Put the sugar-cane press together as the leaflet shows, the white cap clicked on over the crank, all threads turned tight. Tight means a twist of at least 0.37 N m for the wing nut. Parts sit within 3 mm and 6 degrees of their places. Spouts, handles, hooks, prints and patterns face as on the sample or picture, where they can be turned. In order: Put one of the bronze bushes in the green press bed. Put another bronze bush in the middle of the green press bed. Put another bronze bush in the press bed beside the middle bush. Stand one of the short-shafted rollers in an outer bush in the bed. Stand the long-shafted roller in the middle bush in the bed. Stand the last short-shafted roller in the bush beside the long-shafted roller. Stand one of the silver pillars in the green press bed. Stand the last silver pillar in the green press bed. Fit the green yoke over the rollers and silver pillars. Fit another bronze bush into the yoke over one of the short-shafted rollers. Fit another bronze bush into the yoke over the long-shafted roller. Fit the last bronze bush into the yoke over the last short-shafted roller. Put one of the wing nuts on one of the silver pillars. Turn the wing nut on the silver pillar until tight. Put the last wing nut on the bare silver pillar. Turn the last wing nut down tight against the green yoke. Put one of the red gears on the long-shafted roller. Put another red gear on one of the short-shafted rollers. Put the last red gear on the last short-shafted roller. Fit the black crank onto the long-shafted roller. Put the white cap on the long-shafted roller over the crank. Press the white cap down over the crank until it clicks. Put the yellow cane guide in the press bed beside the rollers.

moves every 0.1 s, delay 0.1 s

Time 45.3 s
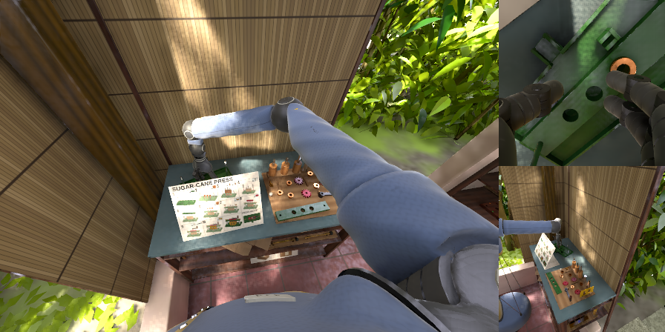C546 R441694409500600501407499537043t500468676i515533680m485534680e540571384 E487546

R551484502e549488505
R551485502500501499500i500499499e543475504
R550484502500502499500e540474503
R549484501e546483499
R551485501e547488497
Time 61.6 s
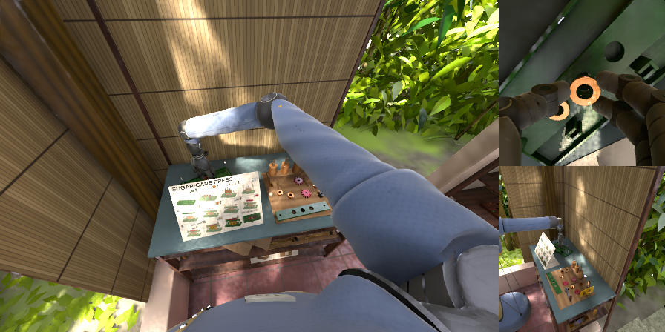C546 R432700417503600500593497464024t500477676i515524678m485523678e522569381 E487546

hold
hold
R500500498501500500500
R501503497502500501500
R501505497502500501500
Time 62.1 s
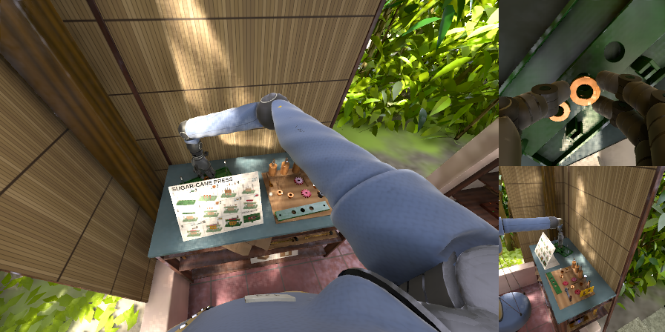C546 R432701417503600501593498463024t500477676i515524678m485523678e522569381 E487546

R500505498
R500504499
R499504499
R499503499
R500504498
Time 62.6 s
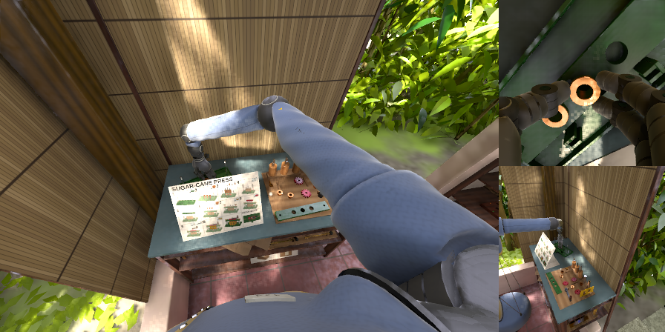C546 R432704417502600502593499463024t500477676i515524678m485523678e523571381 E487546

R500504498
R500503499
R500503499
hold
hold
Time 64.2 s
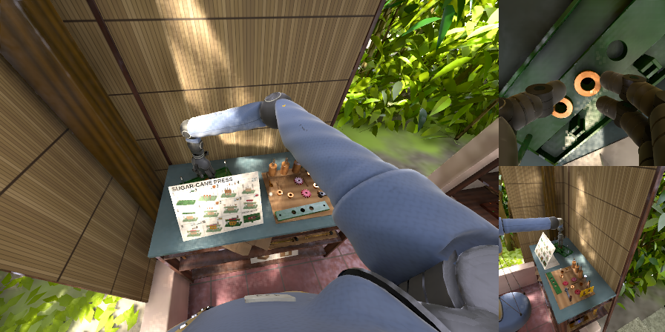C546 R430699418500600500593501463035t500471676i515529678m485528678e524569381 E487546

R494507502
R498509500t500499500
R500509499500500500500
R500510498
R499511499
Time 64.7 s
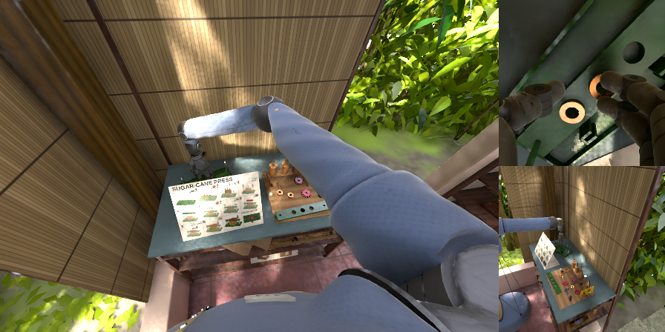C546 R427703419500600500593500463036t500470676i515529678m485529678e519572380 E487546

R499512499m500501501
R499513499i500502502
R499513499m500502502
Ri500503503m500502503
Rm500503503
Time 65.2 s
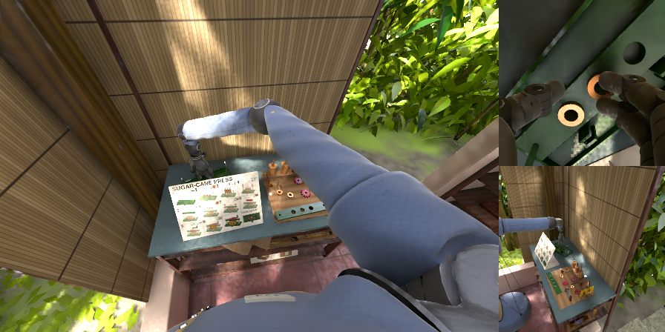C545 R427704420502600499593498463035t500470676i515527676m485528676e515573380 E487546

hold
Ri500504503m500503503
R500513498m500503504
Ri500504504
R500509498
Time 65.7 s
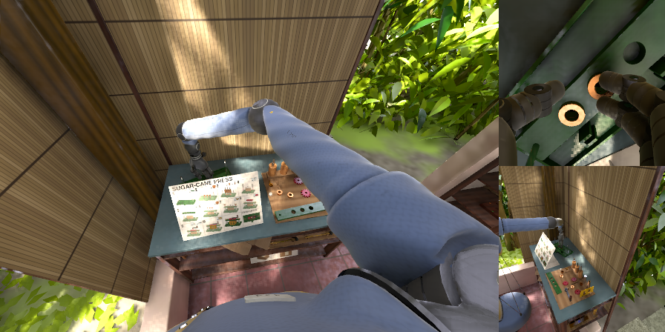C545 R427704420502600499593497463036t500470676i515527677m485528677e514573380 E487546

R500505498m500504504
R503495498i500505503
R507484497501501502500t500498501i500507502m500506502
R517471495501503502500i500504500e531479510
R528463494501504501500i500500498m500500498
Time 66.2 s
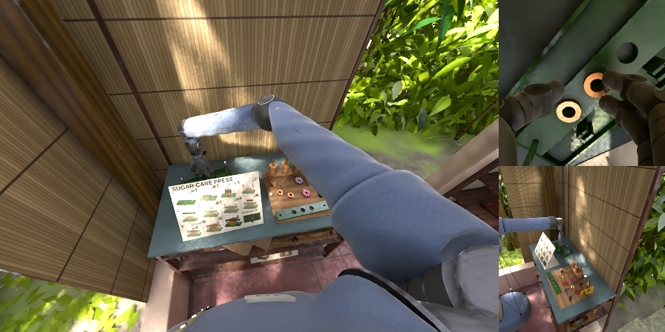C546 R431697418501600500592499461042t500468677i515533681m485533681e524567381 E487546

R539466494500506501500i500498498
R545473494499506500500i500498498m500498498
R549482497499506500500
R551490498499506500500
R553498498499506499500
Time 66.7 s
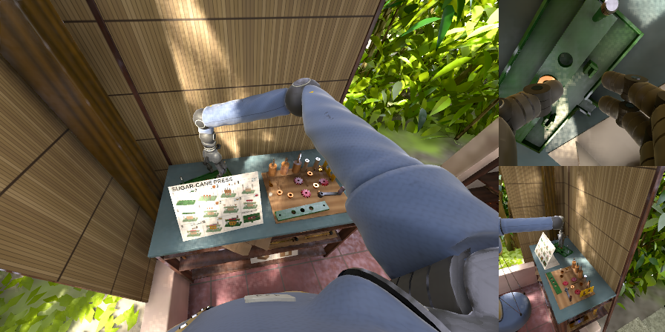C546 R455685417500600500587501452040t500468677i515531678m485531678e552559386 E487546

R553502498500506499500
R553504497500506500500
R553505496499506500500
R553505495499506499500e544500494
R552505493500505499500
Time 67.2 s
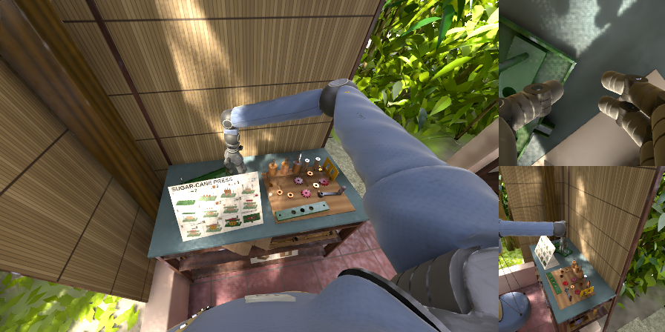C546 R481688416500600500582500443040t500468677i515531678m485531678e574560385 E487546

R552505491500505500500
R553506489499506500500
R552505488500507499500
R551505487500507499500
R550505485500507500500
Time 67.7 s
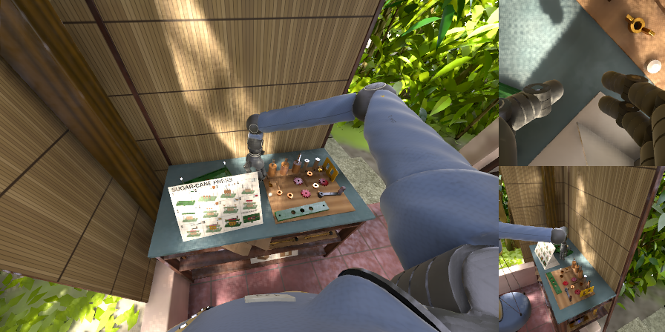C546 R510691411500600500575500434040t500468677i515531678m485531678e600560378 E487546

R550505483500507500500e544502481
R550505482500508500500e544499479
R549505481499507500500
R548505479499506499500
R545505480500505499500
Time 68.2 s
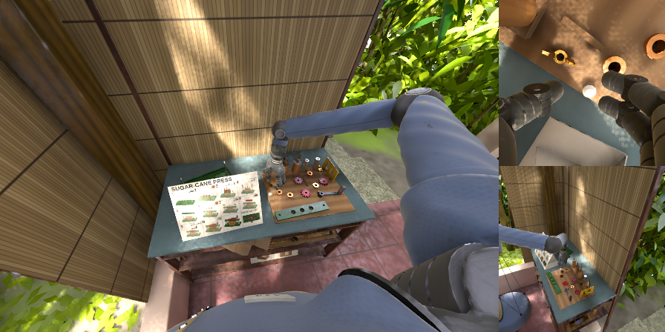C546 R537694402500600500565500424040t500468677i515531678m485531678e625560367 E487546

R540505482500505500500
R534506485500504500500
R525506489500504499500
R517506492499504499500
R510505495499503500500
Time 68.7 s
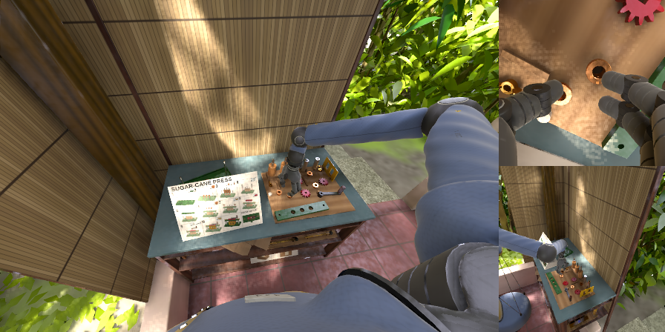C546 R555698394500600500559500419040t500468677i515531678m485531678e642562355 E487546

R507503496500502500500
R504500497
R502499497500501500500
R501499498
hold
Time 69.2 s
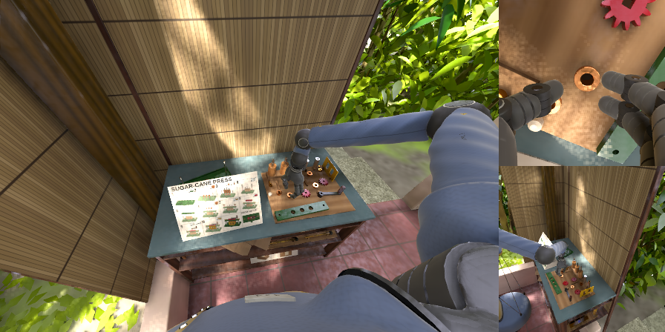C546 R559700393500600500556500417040t500468677i515531678m485531678e645563353 E487546

hold
hold
R500501499
R501505498
R501510497501501499500e499503501
R501513496
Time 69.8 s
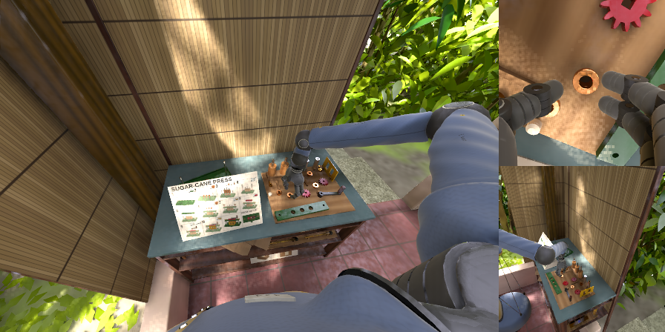C546 R559702393500600500556500417040t500468677i515531678m485531678e646563352 E487546

R500513497
R499511498
R499507499
R500504499
hold
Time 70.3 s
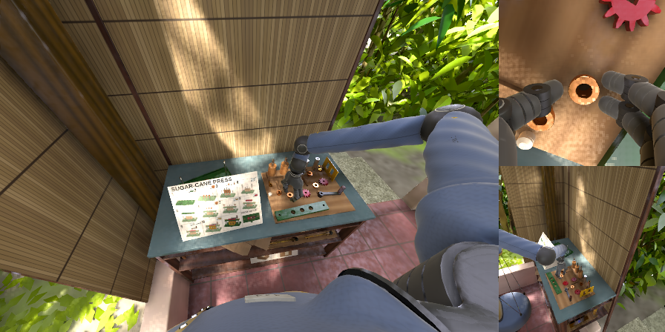C546 R560708392501600500555500417040t500468677i515531678m485531678e644566353 E487546

hold
Rt500505500i500496500m500495500
Rt500506500i500495500m500494500
R499499499t500506500
Rt500506500i500495500m500494500
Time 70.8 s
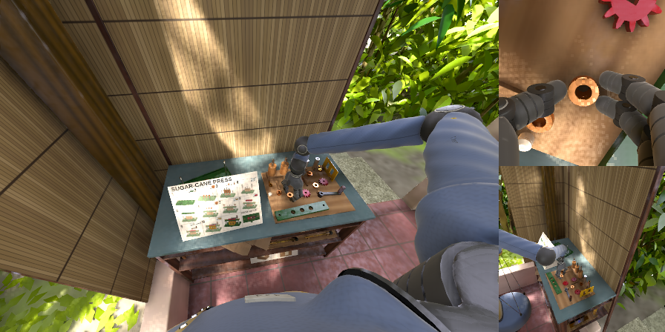C546 R560708392501600500555500417030t500473677i515527678m485526678e644566353 E487546

Rt500506500i500495500m500494500
Rt500500499i500499500m500499500
Rt500505498i500497499m500497498
Rt500510496i500494498m500493497
Rt500514495i500492497m500491496
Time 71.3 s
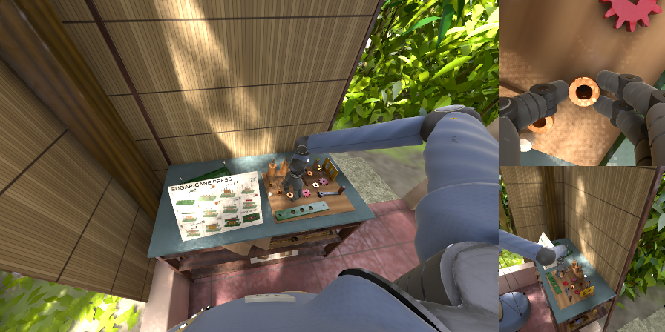C546 R560708392501600500555500417027t500475677i515525678m485523678e644566353 E487546

Ri500492497m500491497
Rt500512496i500491497
hold
hold
R499494499
R498489499
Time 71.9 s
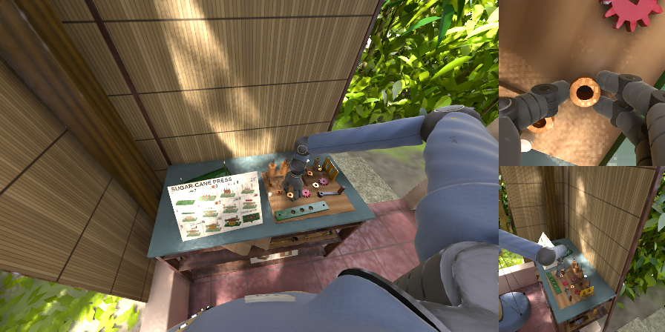C546 R560709392501600500555500417025t500477676i515524678m485523678e644567353 E487546

R494484501
R488481503
R478477508
R470475512e478489518
R463476517
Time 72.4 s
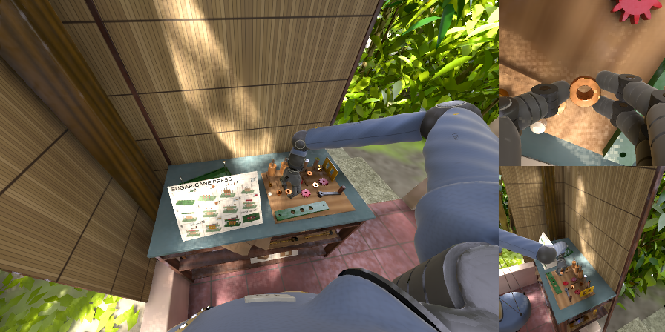C546 R555701394500600500555500417025t500477676i515524678m485523678e642563356 E487546

R458477521
R455480523
R454481523
R454482521500500499500
R453482519e455494523
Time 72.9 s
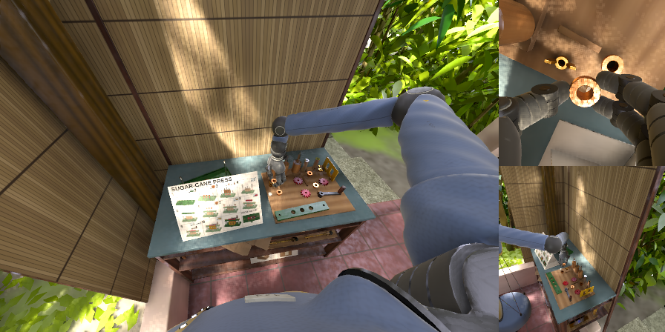C546 R533690406501600500555500417025t500477676i515524678m485523678e623559368 E487546

R451482517e456494520
R451482514e457496518
R450482512e455495517
R450483509e455493515
R449480508
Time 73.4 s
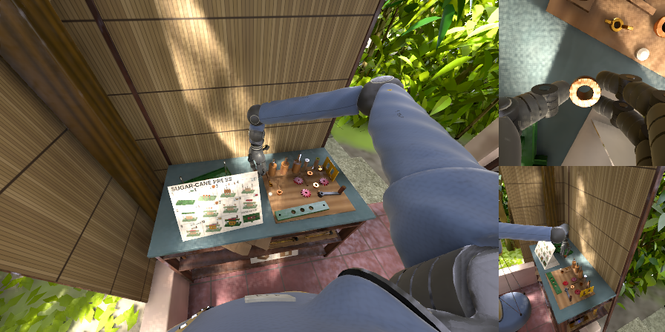C546 R507681415502600499555499417025t500477676i515524678m485523678e599555379 E487546

R449483504
R448484502
R448486501
R448493501
R448503502
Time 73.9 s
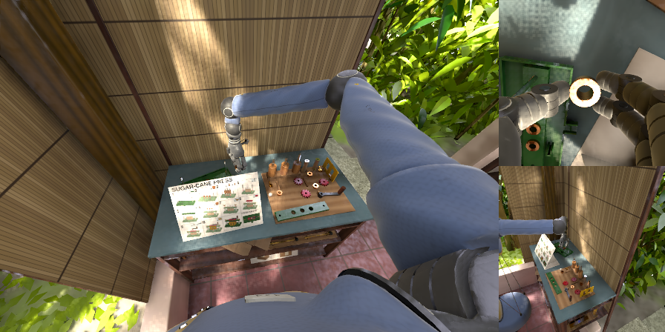C546 R480674418502600500555499417025t500477676i515524678m485523678e575553385 E487546

R451516503501501499500
R456526505e439489501
R463534506e444493497
R470533507
R477535504
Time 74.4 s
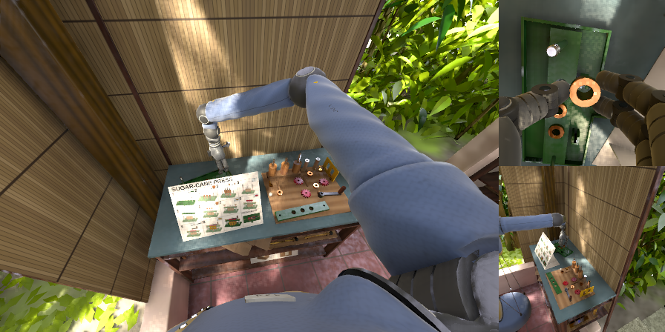C546 R455683421503600500555498416025t500477676i515524678m485523678e545552385 E487546

R480529505
R486522503
R490514502
R493509501
R495506500
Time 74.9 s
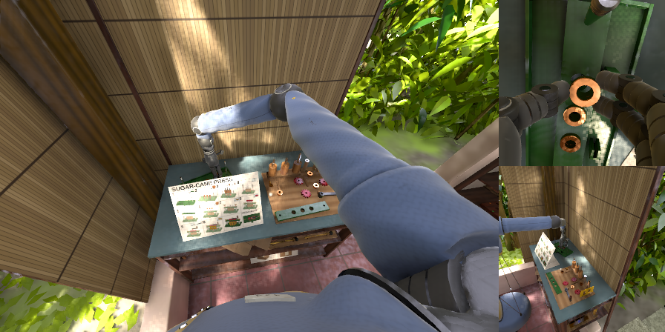C546 R445698423503600500555498416025t500477676i515524678m485523678e532563383 E487546

R497503499500500500500
R497502499
hold
R499500499
hold
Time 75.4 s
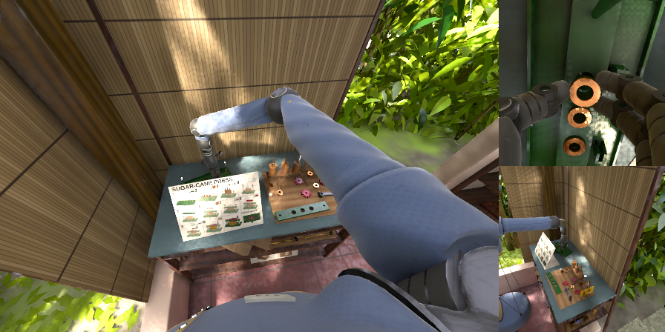C546 R444701424503600500555498416025t500477676i515524678m485523678e530565383 E487546

hold
hold
R500502498
R500505498
R500506498
R500505499
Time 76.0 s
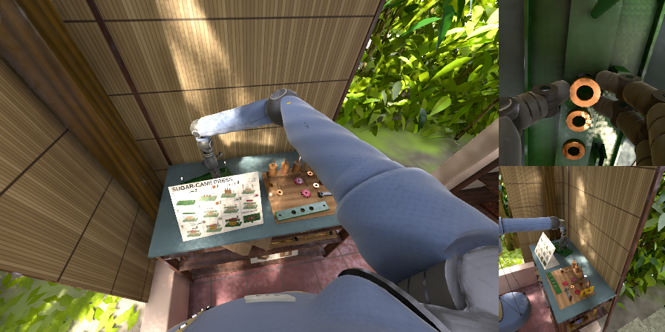C546 R444703424503600500555498416025t500477676i515524678m485523678e530567383 E487546

R500505499
R499504498
R499504498
R499504498
R500503499
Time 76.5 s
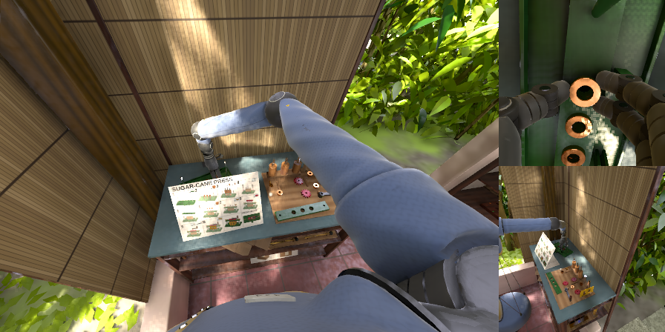C546 R444706424503600500555498416025t500477676i515524678m485523677e529569383 E487546

R500503499501500500500
hold
hold
Rt500508498i500493498m500494499
R500502498t500503499i500498499m500498499
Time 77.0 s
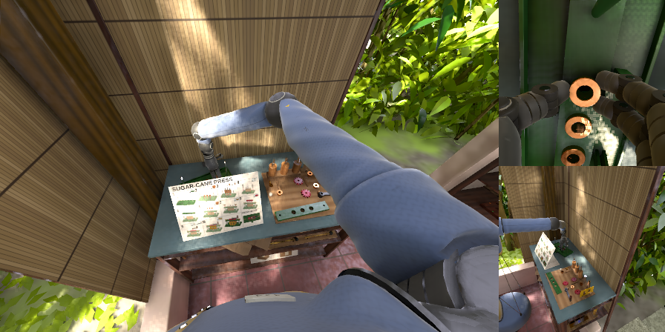C546 R444706424503600500555498416025t500477676i515524678m485523677e529569383 E487546

R500501498500500501500t500499500i500501500m500501500
R500500498500500502500t500498499i500503500m500503500
R500497498t500498499i500504500m500504500
R500492498501500501500t500498500
R499485499i500504500
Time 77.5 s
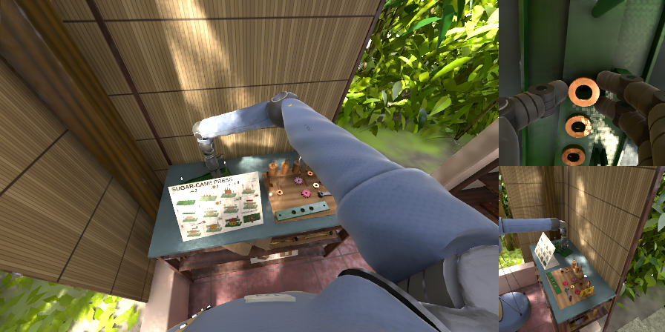C546 R444705424501600500555499416030t500473676i515526677m485526677e531569383 E487546

R498481501t500498500i500501500
R494486506t500498500i500500501m500501501
R491494511t500498500i500500501m500501501
R492502509m500501501
R496507504
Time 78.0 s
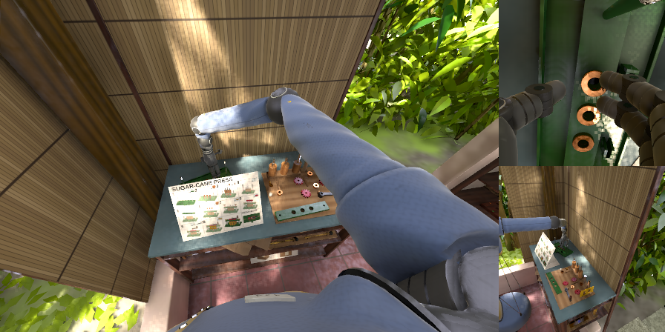C546 R441700428500600500555500416035t500470676i515528678m485528678e530566383 E487546

R499509500
R500509499
R500510498i500501500m500501500
R500511498
R500512499m500502501
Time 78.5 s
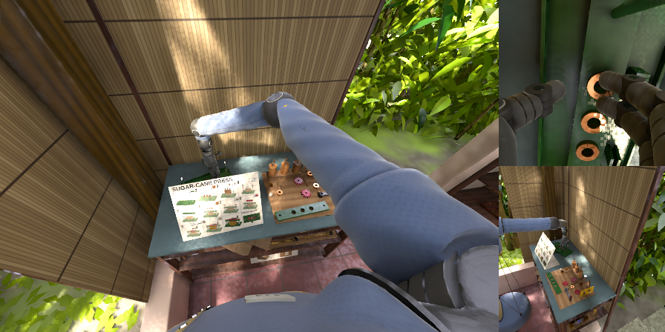C546 R441704428500600500555499416035t500470676i515528677m485527677e527569382 E487546

R499514499
R499514499i500503502
Ri500503503m500503503
hold
hold
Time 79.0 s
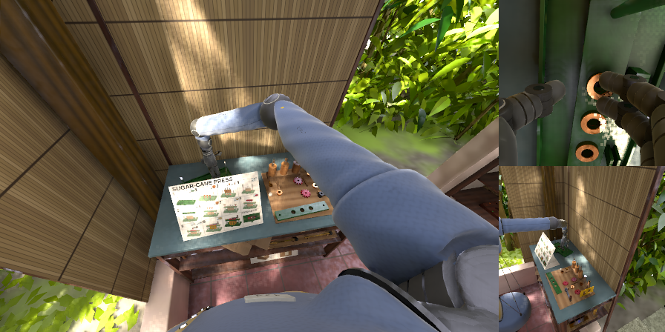C545 R440704430501600498555498416035t500470676i515528676m485528676e524570383 E487546

R500510498i500503504m500504504
R500504498i500504504
R500494498m500504504
R501481498t500495500i500508502m500509502e511484504
R501463497t500490500i500513500m500513500e512474505
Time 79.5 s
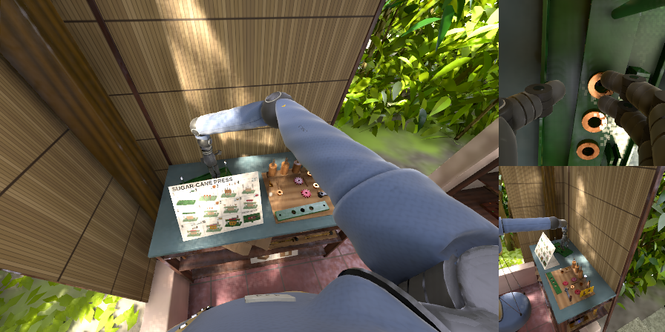C546 R441702428501600499555498416038t500470676i515531680m485531680e526568382 E487546

R503450497i500508498m500508498
R511448498i500503498m500503498
R520451500
R532459503
R542469503
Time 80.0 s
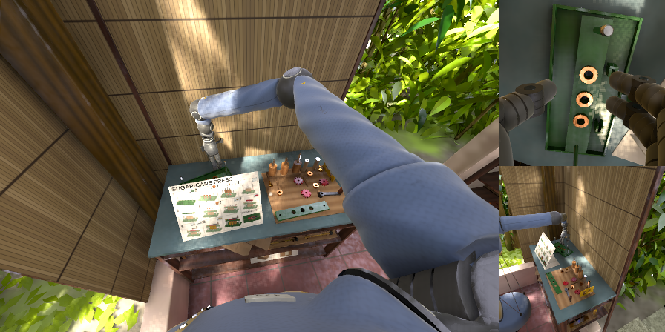C546 R448677429500600501555501416056t500460676i515539678m485539678e538552385 E487546

R549480503
R552487504
R554491504e544492499
R554492503e544491497
R553493502e545492495
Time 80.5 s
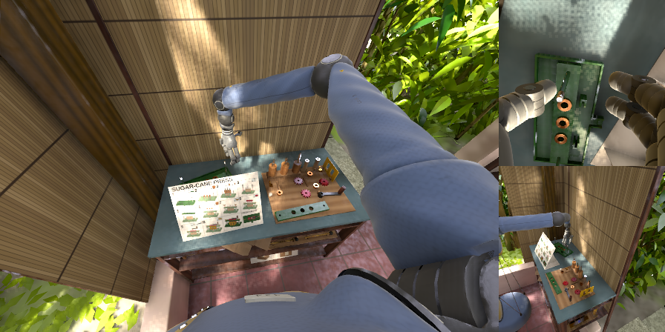C546 R475669431500600501555501416056t500460676i515539678m485539678e563544385 E487546

R554494502
R553492504
R554493504
R554493503
R554493503
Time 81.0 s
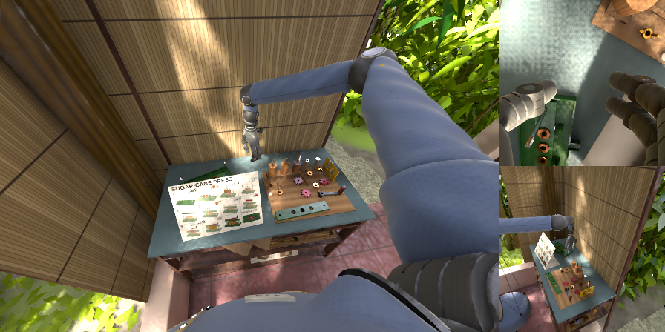C546 R505666433500600500555500416056t500460676i515539678m485539678e589539381 E487546

R553493503e539496487
R553493503e537494486
R553493503e534496486
R553495503e534499485
R552501503500499500500e530502486
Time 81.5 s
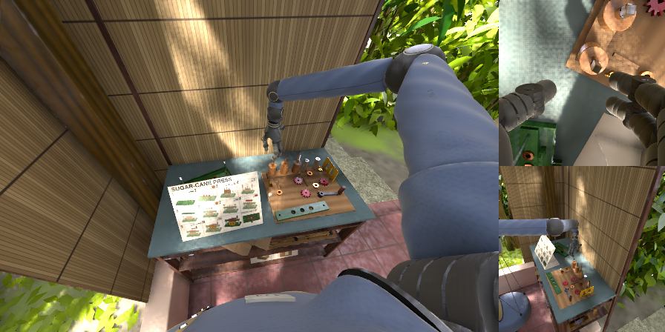C546 R534663436500600500555500416056t500460676i515539678m485539678e611535373 E487546

R548509502
R537518502
R525524501
R513524500500500499500
R504518499
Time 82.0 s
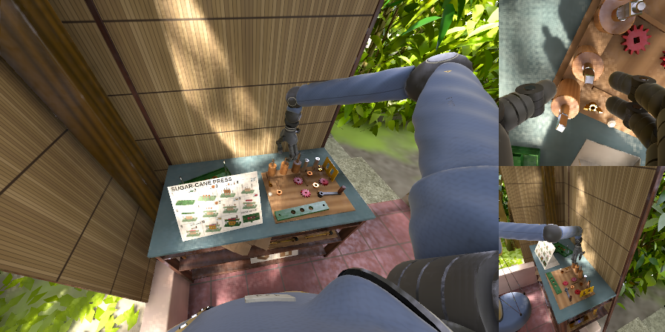C546 R554672437500600500555500417056t500460676i515539678m485539678e624539367 E487546

R500512498
R501508498
R501504499
R500502499
hold
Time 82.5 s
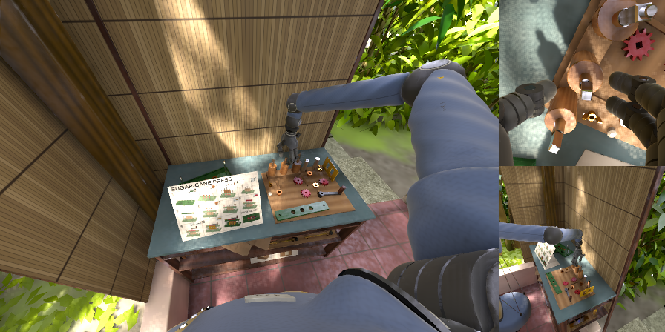C546 R555678437500600500555500417056t500460676i515539678m485539678e624543367 E487546

hold
hold
R500503498
R501508498500499500500
R501514497500498500500
R501519497500497500500
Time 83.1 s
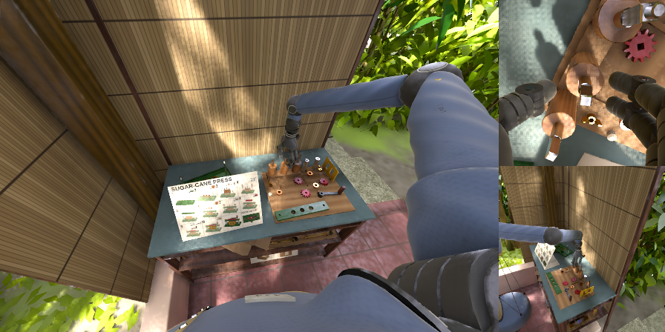C546 R556681437500600500556500417056t500460676i515539678m485539678e624544368 E487546

R501519498
R499516499
R498511498e495507503
R499506498
R500501499
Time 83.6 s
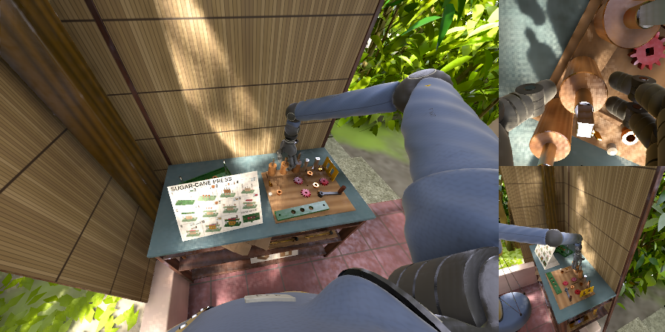C546 R556689437500600500558500419056t500460676i515539678m485539678e622548369 E487546

hold
hold
Rt500504500i500496500m500496500
Rt500505500i500495500m500495500
Ri500495500m500495500
Rt500505500i500495500m500495500
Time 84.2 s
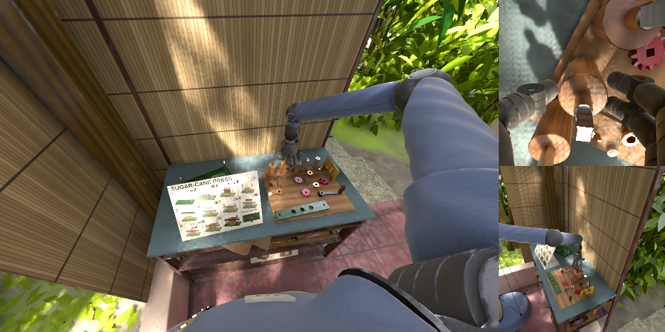C546 R556689437500600500558500419051t500463676i515536678m485536678e622548369 E487546

Rt500505500i500495500m500495500
Rt500499500i500495500m500495500
Rt500502499i500498499m500498499
Rt500508498i500494498m500495498
Rt500515496i500491497m500492497
Rt500516496i500489498m500490498
Ri500489497
